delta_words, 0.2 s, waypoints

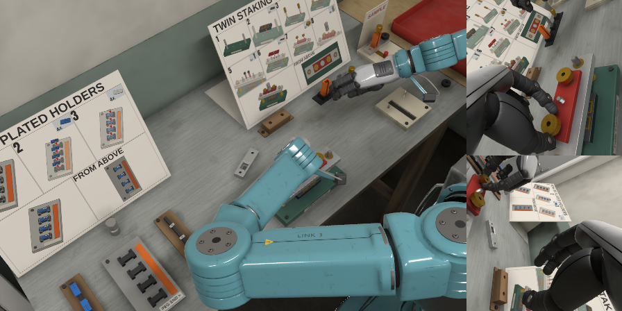R 251 835 795, -47 84 27, -87 -38 -31, 33, tips 15 23 124, 24 71 125, 6 71 125. L 126 894 605, -1 100 1, -8 1 -100, 10, tips 4 -30 125, 26 -65 126, 7 -44 69. Base. Camera 1006, -2 81 59, 100 2 0

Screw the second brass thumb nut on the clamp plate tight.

R right 0 tipaway 0 open 1t500500500i501500500m499501500 L right 0 open 4t511503499i489498499m500500500 B500500500
